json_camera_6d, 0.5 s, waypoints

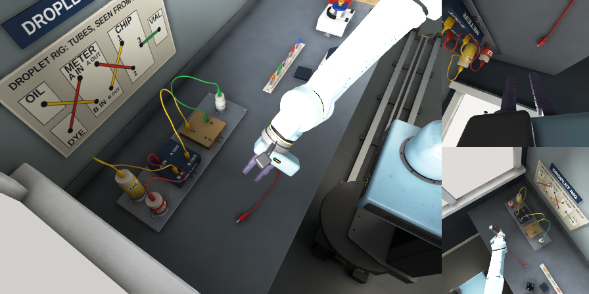R 67 54 606, -53 69 48, 83 55 12, 22. Camera 1545, -6 -52 -85
{"arm": {"position": [0.067, 0.054, 0.606], "rotation": [0.187, -0.462, 0.867, 0.826, 0.552, 0.116], "gripper": 0.022}}

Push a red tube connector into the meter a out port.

{"arm": {"position": [0.073, 0.136, 0.658], "rotation": [0.481, 0.039, 0.876, 0.647, 0.659, -0.385], "gripper": 0.022}}
